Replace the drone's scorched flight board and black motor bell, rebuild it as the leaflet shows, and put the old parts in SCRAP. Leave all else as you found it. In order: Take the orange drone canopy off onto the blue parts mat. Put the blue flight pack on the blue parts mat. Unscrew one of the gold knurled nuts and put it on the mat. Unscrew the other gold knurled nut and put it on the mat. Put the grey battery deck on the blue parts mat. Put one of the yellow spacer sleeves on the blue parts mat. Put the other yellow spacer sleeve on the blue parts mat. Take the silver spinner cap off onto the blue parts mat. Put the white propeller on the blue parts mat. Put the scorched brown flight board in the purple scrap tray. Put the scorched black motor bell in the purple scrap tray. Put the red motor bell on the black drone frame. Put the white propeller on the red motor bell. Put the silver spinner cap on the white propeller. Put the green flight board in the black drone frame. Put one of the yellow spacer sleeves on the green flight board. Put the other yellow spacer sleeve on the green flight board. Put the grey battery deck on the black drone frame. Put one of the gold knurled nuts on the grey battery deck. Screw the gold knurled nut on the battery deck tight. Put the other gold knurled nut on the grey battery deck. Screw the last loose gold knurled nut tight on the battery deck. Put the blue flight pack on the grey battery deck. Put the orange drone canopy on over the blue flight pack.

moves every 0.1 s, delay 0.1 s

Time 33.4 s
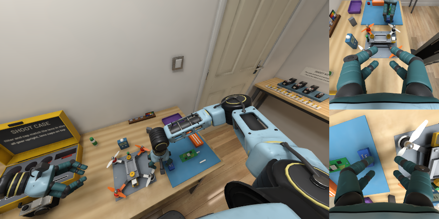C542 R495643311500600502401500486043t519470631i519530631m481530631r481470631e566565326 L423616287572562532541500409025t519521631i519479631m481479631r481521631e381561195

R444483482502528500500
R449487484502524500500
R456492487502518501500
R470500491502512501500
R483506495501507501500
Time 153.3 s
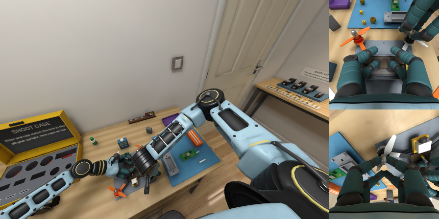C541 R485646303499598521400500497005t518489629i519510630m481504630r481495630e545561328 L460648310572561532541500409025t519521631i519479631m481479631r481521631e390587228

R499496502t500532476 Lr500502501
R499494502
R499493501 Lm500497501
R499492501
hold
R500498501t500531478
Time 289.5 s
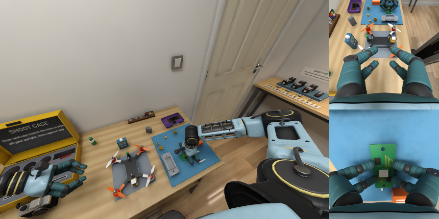C542 R538660329506600503461500592031t519475609i519522610m481523609r481476610e599568309 L423615287572562532541500409025t519521631i519479631m481479631r481521631e381562195

R480473494500489501500
R465476490500482501500
R451481486499476501500
R443487484499470501500
R439489483499465501500
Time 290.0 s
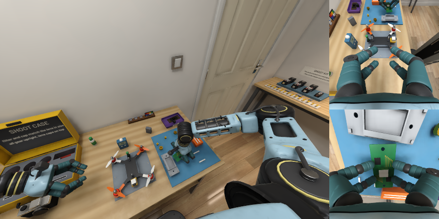C541 R525650325505600504440500580031t519475609i519522610m481523609r481476609e594567313 L423615287572562532541500409025t519521631i519479631m481479631r481521631e381562195

R438490483499461501500
R438490483499460501500e445504522
R438490483498459501500
R438490483498459501500
R438491483498459501500
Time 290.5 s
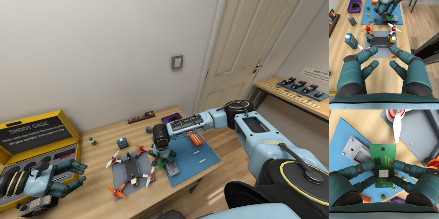C541 R497646318502600503405501532031t519475609i519522610m481523609r481476610e572570323 L423615287572562532541500409025t519521631i519479631m481479631r481521631e381562195

R438491483499460501500
R439491483499463501500i500489493m500496498r500505498
R440491483498467501500e441497496
R446494485499473501500
R455499487499479501500
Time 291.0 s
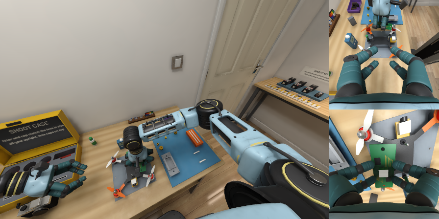C541 R470642311501600501403501476031t519475609i519522609m481523609r481476610e545570325 L423615287572562532541500409025t519521631i519479631m481479631r481521631e381561195

R470505491500487501500
R483509495500493501500
R494508499500497501500
R499505500
hold
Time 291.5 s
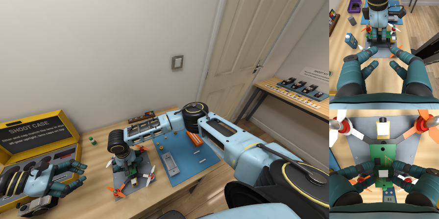C541 R459645308500600500408500460031t519475609i519522609m481523609r481476610e532571322 L423615287572562532541500409025t519521631i519479631m481479631r481521631e381561195

hold
hold
R501504499
R501510498
R501514498
R501515499
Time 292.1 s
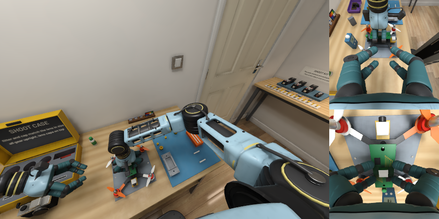C541 R459647308500600500408500460031t519475609i519522609m481523609r481476610e532572321 L423615287572562532541500409025t519521631i519479631m481479631r481521631e381561195

R502515500
R502514500
R502513500
R501512499
R501509499
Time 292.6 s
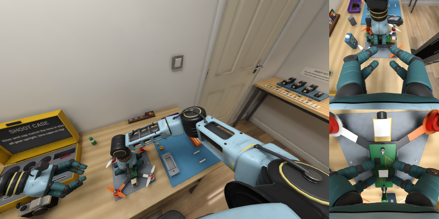C541 R459653308500600500408500460031t519475609i519522609m481523609r481476610e531576320 L423615287572562532541500409025t519521631i519479631m481479631r481521631e381561195

hold
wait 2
Rt500503499i500494497m500498500r500503500
Rt500500501i500500501m500499500r500500501
Rt500499501i500502500m500502500r500499501
Rt500497502i500504501m500504501r500498502
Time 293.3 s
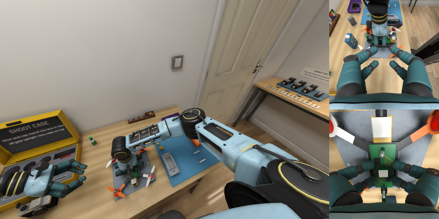C541 R459655308500600500408500460031t519475610i519522609m481522609r481475610e531577319 L423615287572562532541500409025t519521631i519479631m481479631r481521631e381561195

Rt500494505i500507504m500507504r500494505
Rt500494505i500508504r500493505
Rt500494504i500507504m500505504r500492505
Rt500498502i500503502m500502502r500495503
R502497500t500498501i500501500m500501500
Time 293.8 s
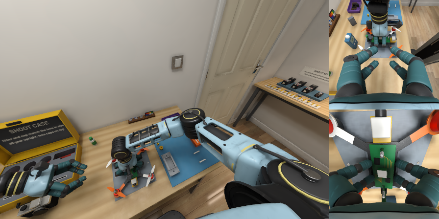C541 R459655308500600500408500460043t519470614i519529613m481529613r481471614e531577319 L423615287572562532541500409025t519521631i519479631m481479631r481521631e381561195

R502491500t500502498i500499499m500499499r500496502
R501484500t500503498r500499500
R501480500r500503497
R501483500t500501499r500504497
R501489499
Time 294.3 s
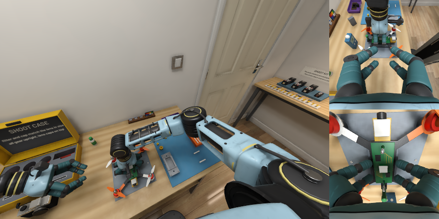C542 R459651308500600500408500460042t519471613i519529613m481529613r481468615e532575320 L423615287572562532541500409025t519521631i519479631m481479631r481521631e381561195

hold
hold
hold
hold
Rt500495506i500505506m500505506r500496506
R502500500t500484515i500517515m500517515r500484515
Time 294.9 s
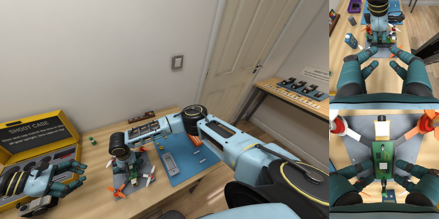C541 R459648308500600500408500460041t519471613i519529613m481529613r481471613e532574321 L423615287572562532541500409025t519521631i519479631m481479631r481521631e381561195

Rt500471517i500529517m500529517r500471517
Rt500472512i500528513m500528513r500471513
Rt500479504i500523505m500523505r500476505
Rt500489501r500487501
hold
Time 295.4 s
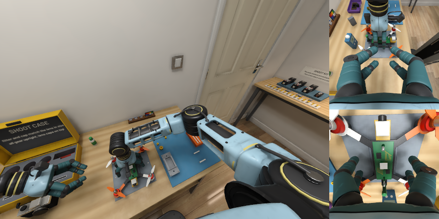C541 R459648308500600500408500460109t519437631i519562631m481562631r481437631e532574321 L423615287572562532541500409025t519521631i519479631m481479631r481521631e381561195

hold
R501489500t500506500i500492501m500492501r500506500e499492502
R503480502t500512500i500487501m500486501r500512500
R511474510502500501500i500487500
R520476520503500501500t500510500i500489500m500489500r500511500
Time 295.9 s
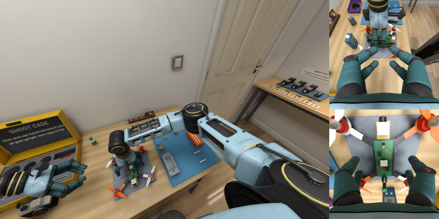C541 R459645308500600500408500460099t519442632i519557632m481557632r481442632e532572321 L423615287572562532541500409025t519521631i519479631m481479631r481521631e381561195

R531483533504500502500t500510499i500489499m500490499r500511499
R538491542504500502500t500510500i500489500m500489500r500511500
R543496548505500502500t500510500i500488500m500489500r500511500
R544498549506499502500t500512500i500488500m500488500r500512500e545489506
R544499550507499502500t500511500i500488500m500489500r500512500
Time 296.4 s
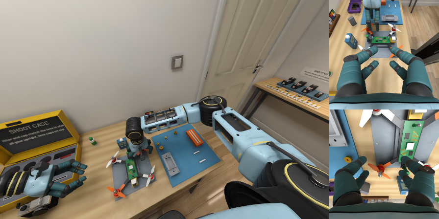C542 R473639325496600507408499460068t519457631i519541631m481542631r481457631e548567326 L423615287572562532541500409025t519521631i519479631m481479631r481521631e381561195

R544499549508499503500t500511500i500488500m500488500r500512500
R544499549508500503500t500512500i500488500m500488500r500512500
R545499549508500503500t500512500i500488500m500488500r500512500
R544500549507500502500t500511500i500495500m500493500r500512500
R542503547506500502500t500506500i500495500m500494500r500506500
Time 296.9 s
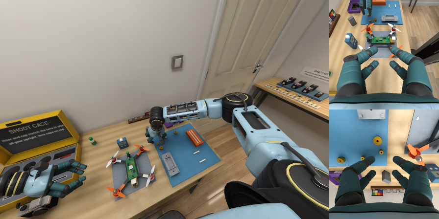C542 R492638347491598517409499459033t519475632i519525631m481525631r481474631e568563326 L423615287572562532541500409025t519521631i519479631m481479631r481521631e381561195

R535510538505500502500t500502500i500498500m500498500e521499494
R526517528504500501500t500508498i500487497m500487497r500511497
R515521516503500501500t500501500i500497500m500497500r500502500
R507519507m500499500r500501500
R503513501
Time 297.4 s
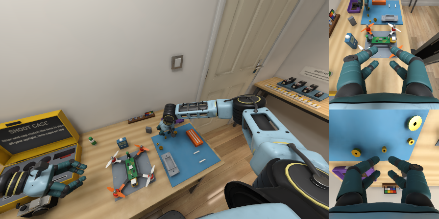C542 R504644361489597523409500459018t519482631i519517630m481517630r481483630e577564323 L423615287572562532541500409025t519521631i519479631m481479631r481521631e381561195

R501506499t500499500
hold
hold
hold
R498505500
R497510501
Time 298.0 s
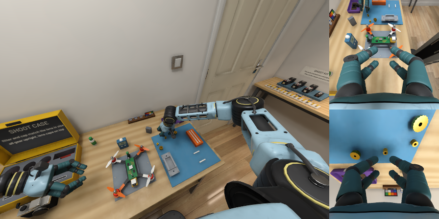C542 R504647361489597524409500459022t519480631i519519631m481519631r481481631e577565323 L423615287572562532541500409025t519521631i519479631m481479631r481521631e381561195

R497516501
R498518500
R500517500
R501513499
R501507499
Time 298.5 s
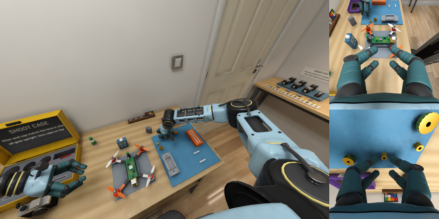C542 R503654362489597523409500459022t519480631i519519631m481519631r481481631e574568323 L423615287572562532541500409025t519521631i519479631m481479631r481521631e381561194

hold
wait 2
Rt500505500i500495500m500495500r500505500
hold
Rt500505500i500495500m500495500
Rt500505500i500495500m500495500r500505500
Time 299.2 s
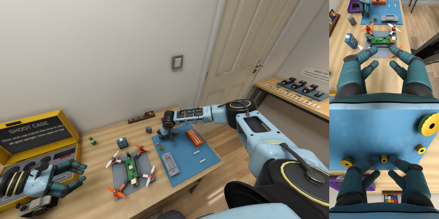C542 R503655362489597524409500459016t519484631i519516631m481516631r481484631e573569323 L423615287572562532541500409025t519521631i519479631m481479631r481521631e381561195

Rt500505500i500495500m500495500r500505500
Rt500505500i500495500m500495500r500505500
Rt500500499i500500499m500495500r500505500
Rt500499499i500500499m500495500r500505500
Rm500495500r500505500
